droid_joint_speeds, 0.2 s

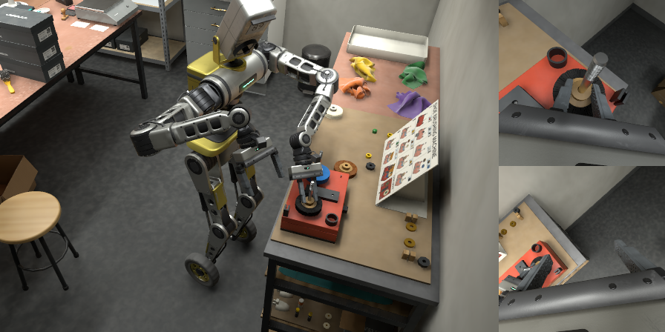R joints 145 80 -119 115 -97 86 47, 441 -399 353, 55 -15 -82, -26 -97 0, 110. L joints 90 -2 -109 84 -135 42 69, 502 -183 135, 54 -51 -67, -69 -72 0, 32. Torso joints 468. Base. Camera 876 -1186 1232, -39 63 -67, 83 56 3

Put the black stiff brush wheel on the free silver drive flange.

[0.00, 0.01, 0.00, 0.00, 0.00, 0.00, -0.01, 0.00, 0.00, 0.00, 0.00, 0.00, 0.00, 0.00, 0.00, 0.56, 0.000, 0.000, 0.000, 0.00]
